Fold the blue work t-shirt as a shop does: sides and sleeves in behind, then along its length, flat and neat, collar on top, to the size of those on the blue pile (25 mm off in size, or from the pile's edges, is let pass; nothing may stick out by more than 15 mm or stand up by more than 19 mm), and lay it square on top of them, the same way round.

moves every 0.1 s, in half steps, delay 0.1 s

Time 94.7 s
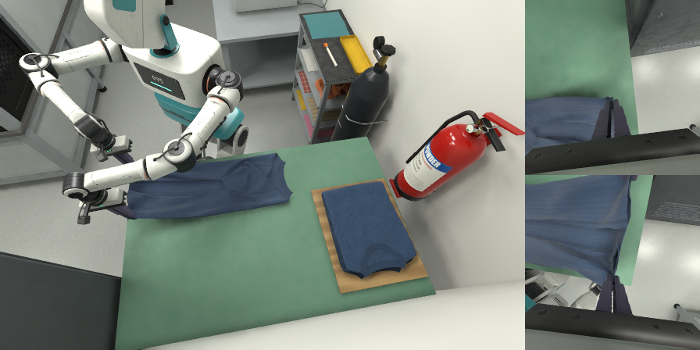C562 R361727383508600501402508484004e304646435 L369726330508600501402508484007e435662354

R486464498501500506500 L486464498498500505500
R486462498499500507500 L485464496499500507500
R486462498497500508500 L485464496499500507500
R483464497498500510500 L485462496497500508500
R483462497500500509500 L484460499497500508500
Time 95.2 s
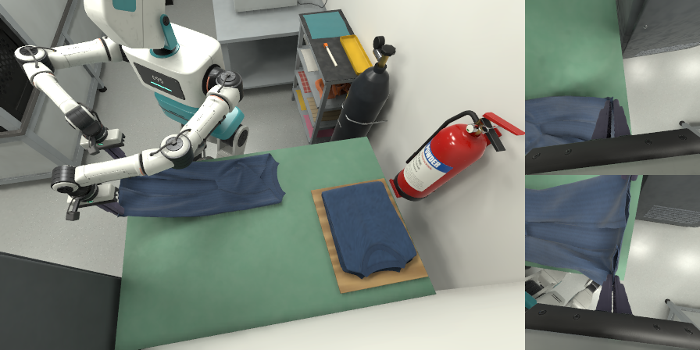C562 R357716382502600500401502484004e304640436 L365716329502600500401502484007e434657355

R485460496499500507500 L484462499500500509500
R483462497499500507500 L483462497500500509500
R481464498500500509500 L483462497499500507500
R484464499500500509500 L483464497499500507500
R486464498498500510500 L485464496497500508500
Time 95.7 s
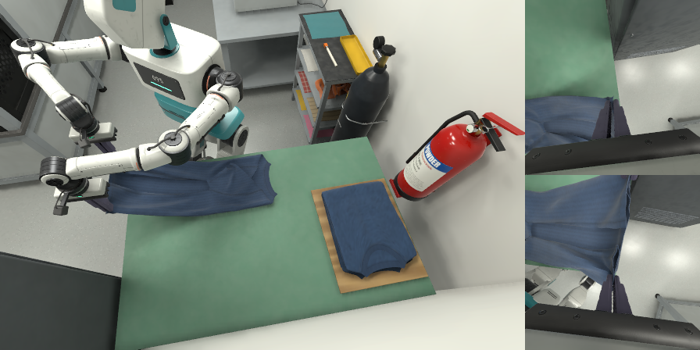C562 R352706382495600500401495484004e305635437 L361706329495600499401495484007e434652355

R487466497498500510500 L487466497497500508500
R487466497499500507500 L488466499498500510500
R488468499499500507500 L488468499500500509500
R490470498498500510500 L490470498499500507500
R495474498498500510500 L493474499499500507500
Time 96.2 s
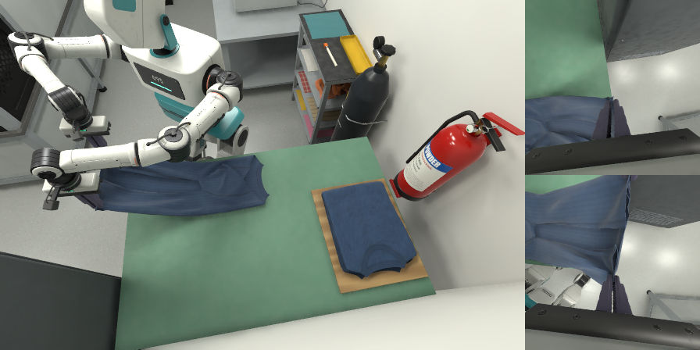C562 R349697381487599498402487484004e307629438 L358697328487599498402487484007e435648355

R497476499499500507500 L497476499499500507500
R503476501 L504476500
R510478502e510482502 L510478502
R520480504 L520480504
R527480505499500498500 L529480504501500497500
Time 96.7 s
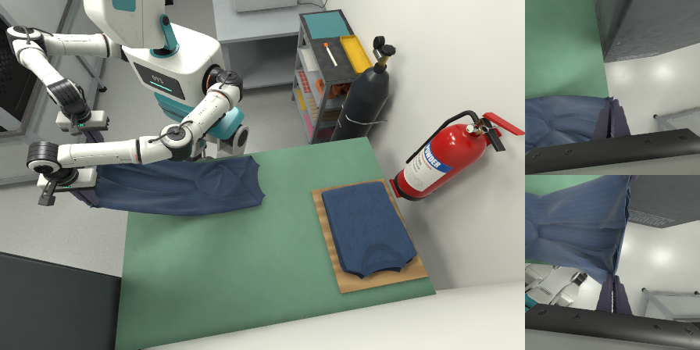C562 R349691381483599497403483484004e310625438 L358691328483599497403483485007e437645355

R534480506501500497500 L536480505
R538482506501500497500 L537482506
R543484506 L543486506501500497500
R544486507 L546488506
R544490507501500497500 L544488507
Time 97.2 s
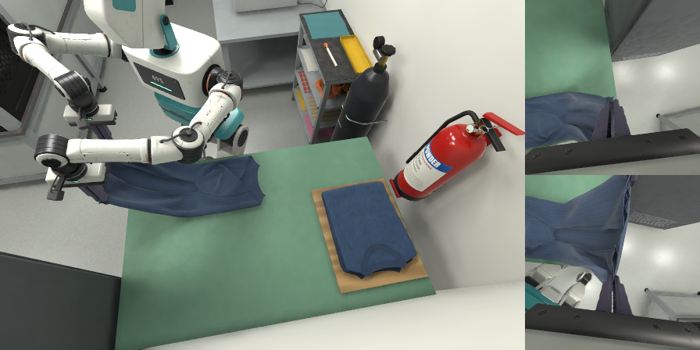C562 R360685383485599497402485484004e314621436 L369686330485599498402485484007e446644352

R544492507 L544490507501500497500
R541494506501500497500 L541494506
R541496506501500497500 L539496507501500497500
R541496506500500496500 L541498506500500496500
R541496506 L543498506e538490497
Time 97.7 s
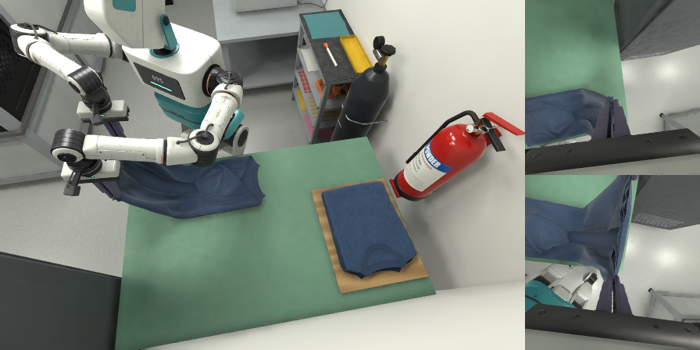C562 R372684385487599498402487484004e320619432 L380684332487599498402487484007e457644349

R544498507501500497500 L544496507501500497500e542480499
R546498507501500497500 L546496507503500496500e540486500
R546498506501500497500 L546498506
R546498506500500496500 L546500508501500497500
R548498507 L548498507500500496500e544492503
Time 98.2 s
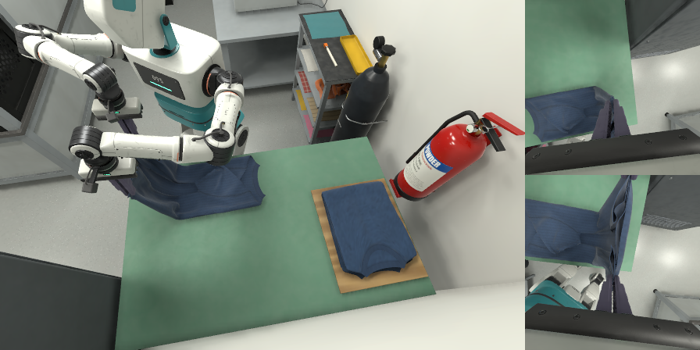C562 R384683387490599499402490484004e327617428 L392683334489599498402489484007e468642348

R546498508501500497500 L546498506e541482506
R529500506 L529500506
hold
hold
hold
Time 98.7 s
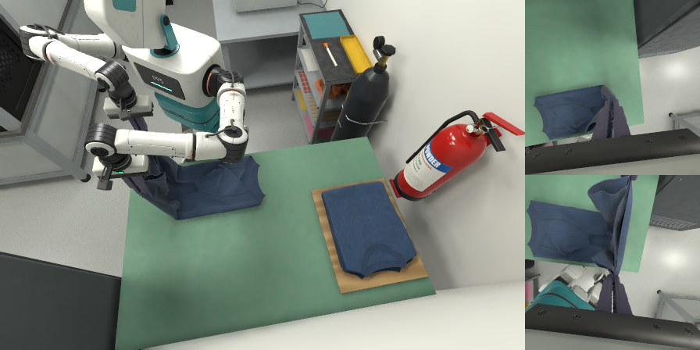C562 R392683388491600499402491484004e332617426 L400683335491600498402491484007e476640349

hold
hold
hold
hold
hold
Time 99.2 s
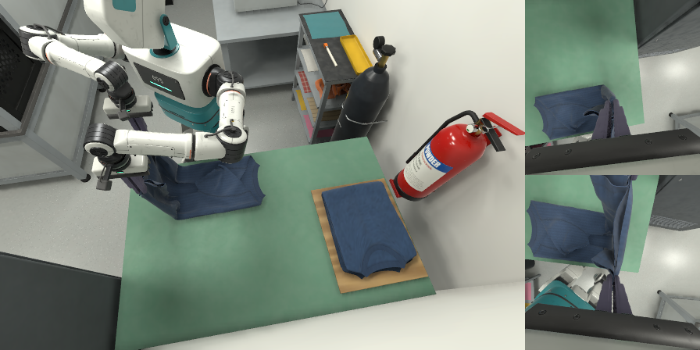C562 R391683388492600499402492484004e332617426 L400683335491600498402491484007e476640349

hold
hold
hold
hold
hold
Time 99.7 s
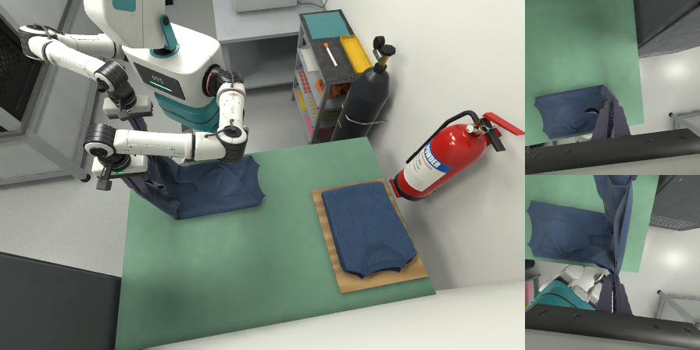C562 R391683388492600499402491484004e332617426 L400683335491600498402491484007e476640349

hold
hold
hold
hold
hold
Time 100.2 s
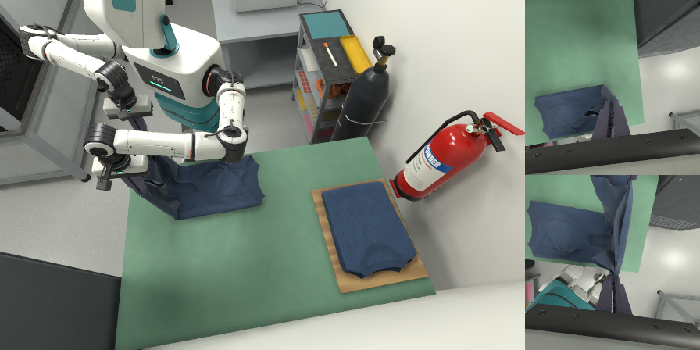C562 R391683388492600499402491484004e332617426 L400683335491600498402491484007e476640349

hold
R514498502499500498500 L514498502501500502500
R527498505500500496500 L527498505500500504500
R534498506 L534498506498500505500
R533498504500500496500 L531498505498500505500
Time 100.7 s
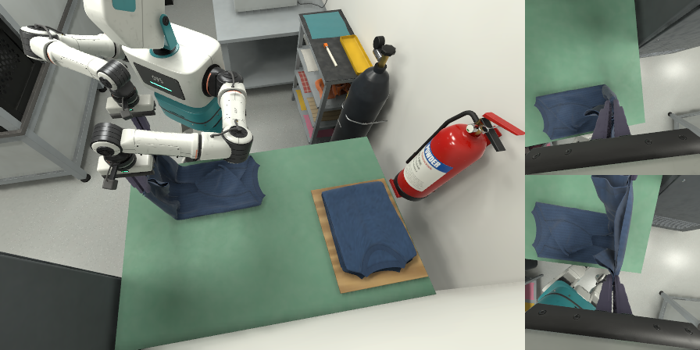C562 R395683389493600499402493484004e333617425 L404683335489599498402489484007e480640350

R531498505500500496500 L529498506501500506500
R529500506502500495500 L529498506501500506500
R529500506502500495500 L531500505500500504500
R529500506502500495500 L531500505500500504500
R531502505500500496500 L529502506500500504500
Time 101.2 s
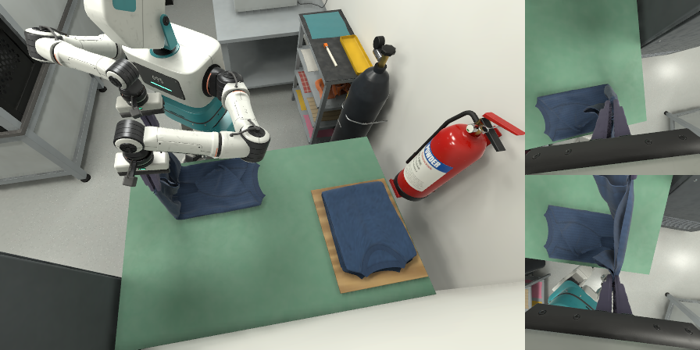C562 R404682390497600500401497484004e337617423 L412682337484599498403483484007e491643352

R530504503500500496500 L529506504498500505500
R529508504500500496500 L529510504498500505500
R527512505500500496500 L529512504500500504500
R528516506502500495500 L529516504500500504500
R527520505502500495500 L527518505501500506500
